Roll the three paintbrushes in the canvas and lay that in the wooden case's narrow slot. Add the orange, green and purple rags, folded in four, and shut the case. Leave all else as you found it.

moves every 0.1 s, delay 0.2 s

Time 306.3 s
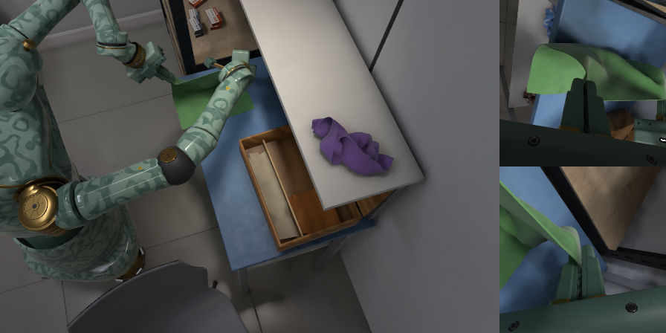C566 R496758452507569572507427568002e457717348 L443757437555583507576446536002e377719495

R503515488495498500500 L504516485501501502500
R503512487495498500500 L504514483502502502500
R503511487495498500500 L505513482
R504511488495498500500 L504513483501502501500
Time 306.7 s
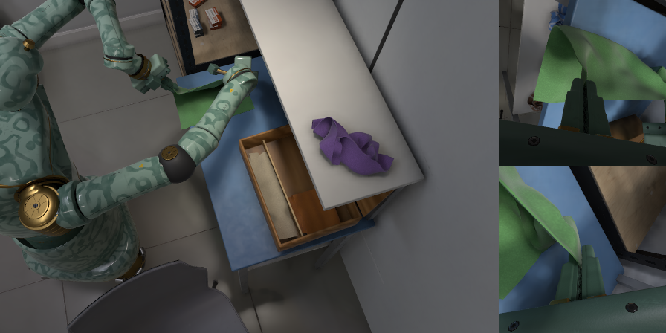C566 R497766448504574567505433574002e456720350 L444765432553584509578447534002e381723492

R504511488495497500500 L504512485501502501500
R503510487496497500500 L504511486
R503510488496498500500 L504511485501501501500
R503510488496498500500 L503511485501502501500
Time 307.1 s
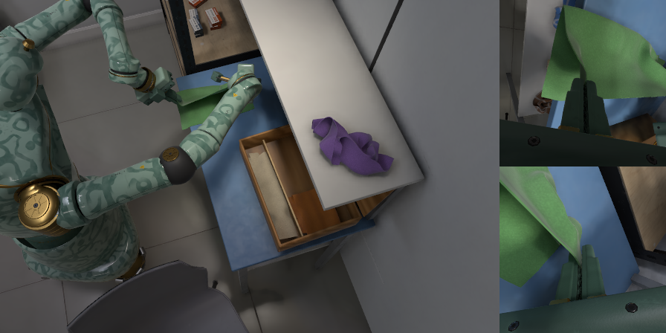C566 R499770443502578562502438578002e457721350 L446771426552585510580448531002e387725487

R503510489496498500500 L503511486501502501500
R503508490496498500500 L503510488501501501500
R502506492 L502508490
R501505493498499500500 L501507491
